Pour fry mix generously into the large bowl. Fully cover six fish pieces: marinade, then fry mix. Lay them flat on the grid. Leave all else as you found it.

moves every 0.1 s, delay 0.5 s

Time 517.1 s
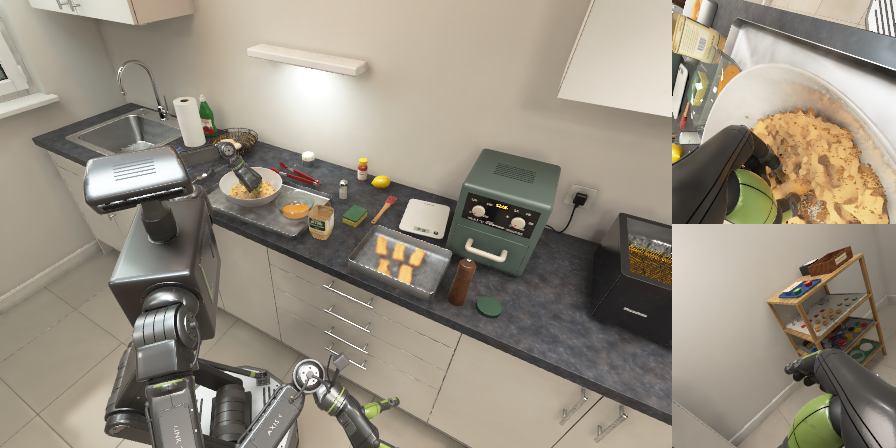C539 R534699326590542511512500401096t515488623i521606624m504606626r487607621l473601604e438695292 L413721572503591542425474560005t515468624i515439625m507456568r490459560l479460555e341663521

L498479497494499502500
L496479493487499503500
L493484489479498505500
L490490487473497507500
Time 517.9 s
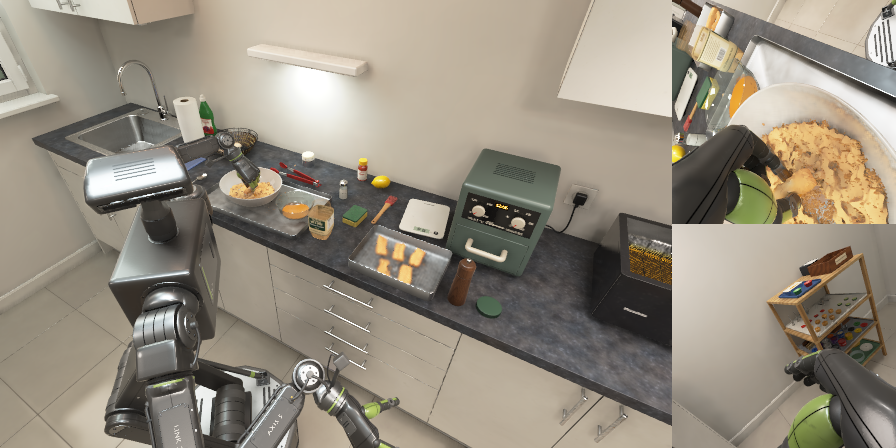C539 R534699326590542511512500401096t515488623i521606624m504606626r487607621l473601604e438695292 L412712570499596529425480563005t515468624i515439625m507456568r490459560l479460555e342660523

L499520498497499501500
L506516506502500499500
L510510511506500496500
L512506514508500494500
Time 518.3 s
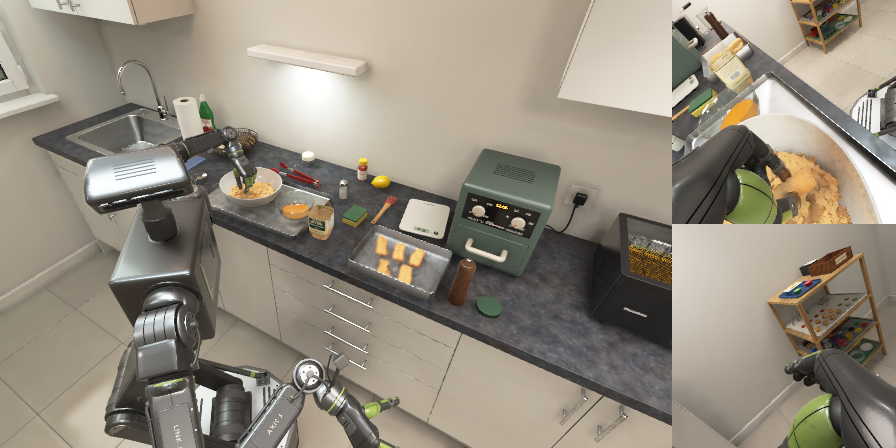C539 R534699326590542511512500401096t515488623i521606624m504606626r487607621l473601604e438695292 L406711562487598488423498563005t515468624i515439625m507456568r490459560l479460555e350657529

L513503516509500493500
L513502515510500493500
L512501514509500493500
L511501513508500494500
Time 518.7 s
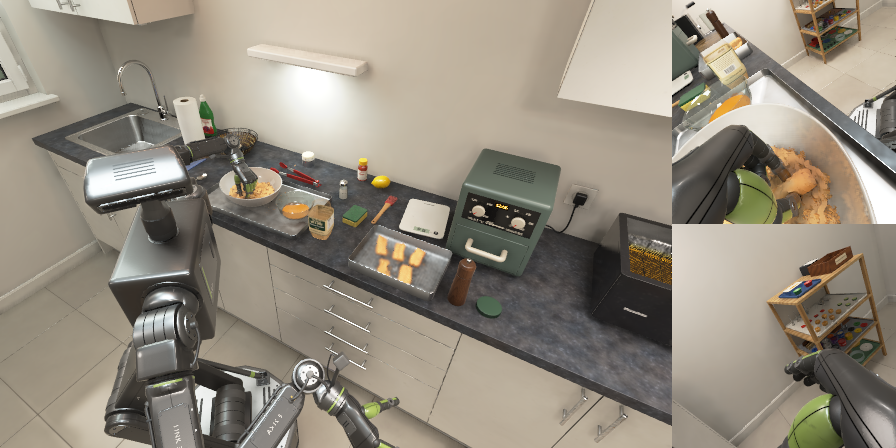C539 R534699326590542511512500401096t515488623i521606624m504606626r487607621l473601604e438695292 L406719562487598484422500563005t515468624i515439625m507456568r490459560l479460555e352659531

L507500508
L503499502502499499500
hold
hold
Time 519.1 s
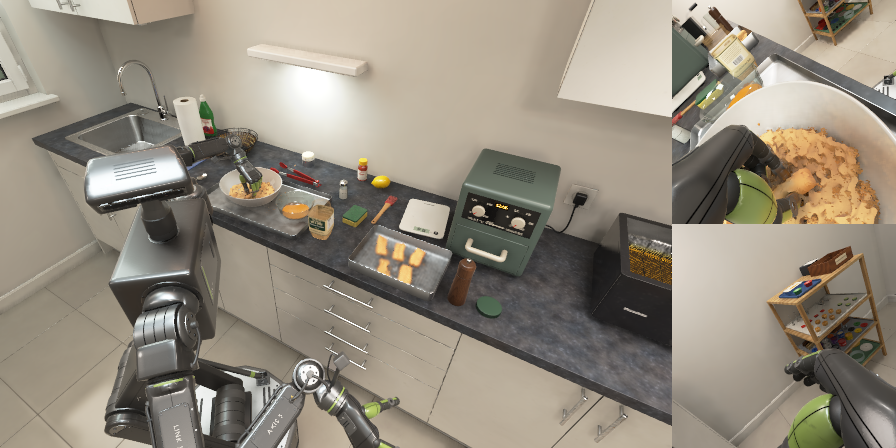C539 R534699326590542511512500401096t515488623i521606624m504606626r487607621l473601604e438695292 L412721570497600497422500563005t515468624i515439625m507456568r490459560l479460555e354660532

hold
hold
L500499499
hold
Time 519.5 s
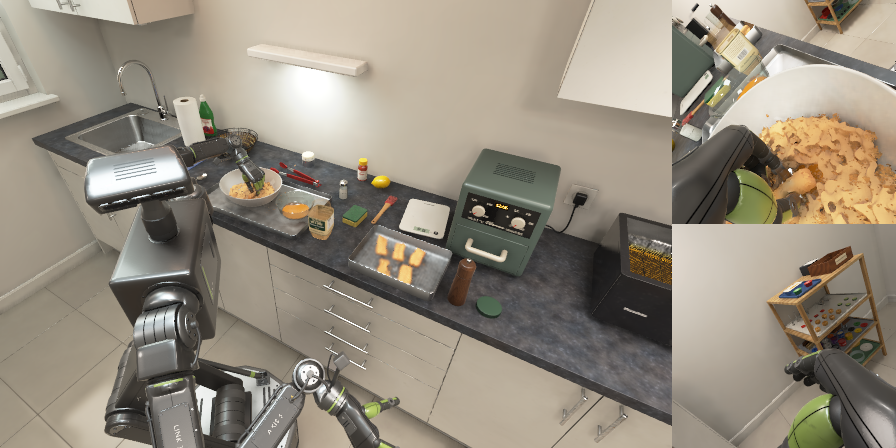C539 R534699326590542511512500401096t515488623i521606624m504606626r487607621l473601604e438695292 L415721573502600503422499563005t515468624i515439625m507456568r490459560l479460555e354661532

hold
hold
hold
L501499499
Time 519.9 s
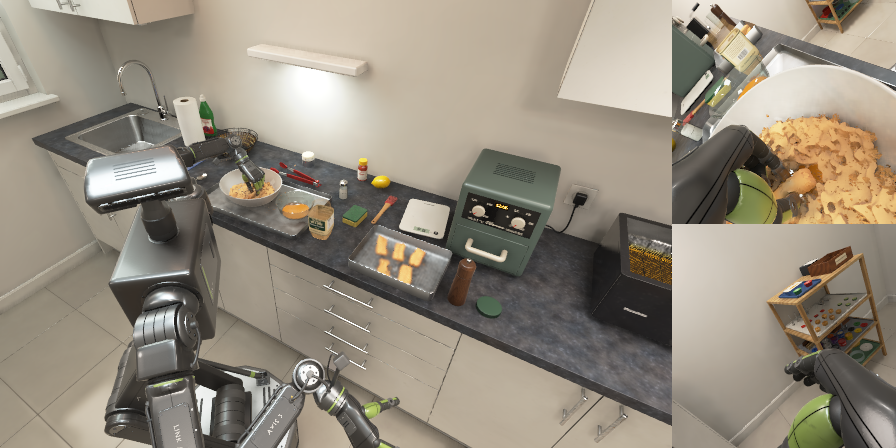C539 R534699326590542511512500401096t515488623i521606624m504606626r487607621l473601604e438695292 L415721573502600503422499562005t515468624i515439625m507456568r490459560l479460555e354661532

hold
hold
L497499502502500498500
L493499506504500496500
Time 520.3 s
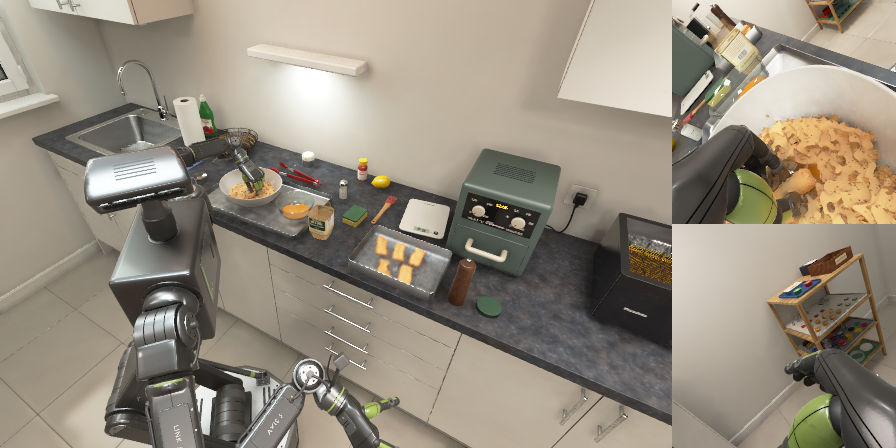C539 R534699326590542511512500401096t515488623i521606624m504606626r487607621l473601604e438695292 L415721573502600503422499562005t515468624i515439625m507456568r490459560l479460555e354661532

L489499509506500495500e491507493
L487499510508500494500e490508493
L488499511508500494500e491508493
L489499510507500495500
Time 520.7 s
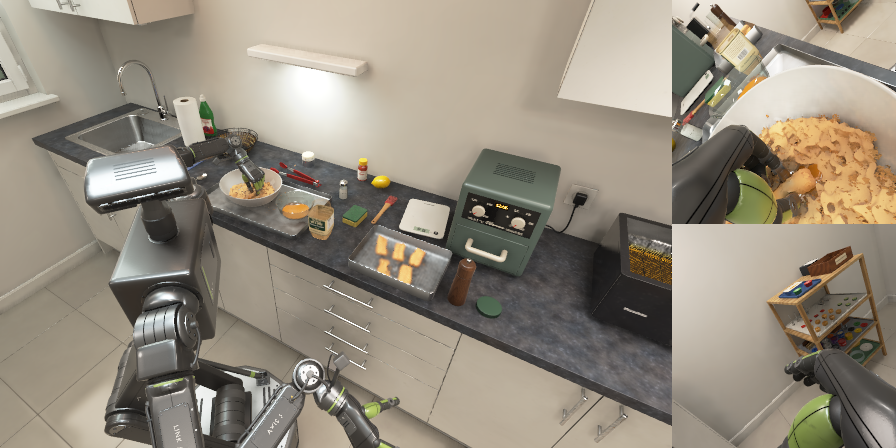C539 R534699326590542511512500401096t515488623i521606624m504606626r487607621l473601604e438695292 L415721573502600504422499563005t515468624i515439625m507456568r490459560l479460555e354661532

L493499507505500496500
L497499503
L500499500501500500500
hold
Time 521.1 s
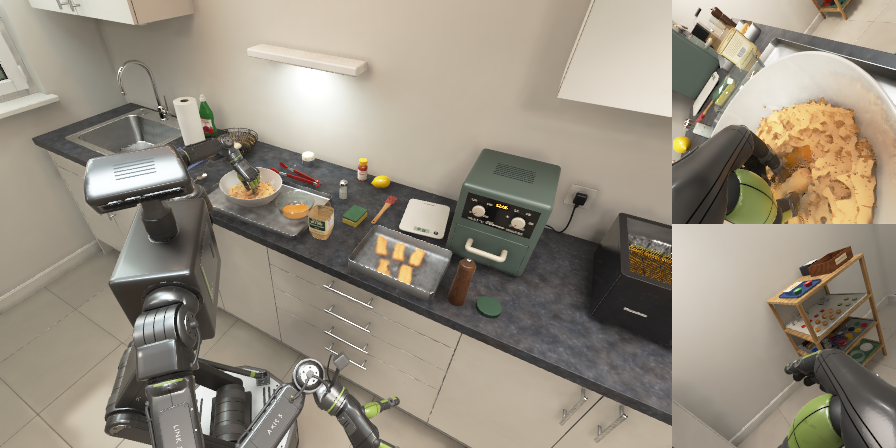C539 R534699326590542511512500401096t515488623i521606624m504606626r487607621l473601604e438695292 L410721578511599513422500563005t515468624i515439625m507456568r490459560l479460555e350664529

hold
hold
hold
Lt500499500i500501500m499500501r500500501l500500501
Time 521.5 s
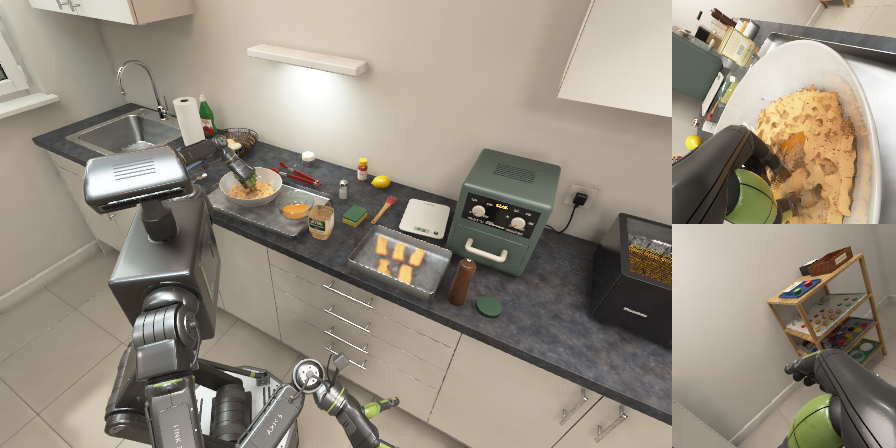C539 R534699326590542511512500401096t515488623i521606624m504606626r487607621l473601604e438695292 L408721581515597519422500563005t515468624i515439625m507456568r490459560l479460555e348666527

Lt500504500i500496500m499500502r500501503l500501502
Lt500509500i500491500m500500505r500502504l500501504
Lt500509500i500491500m500500505l501501504
Lm500501503r500500502
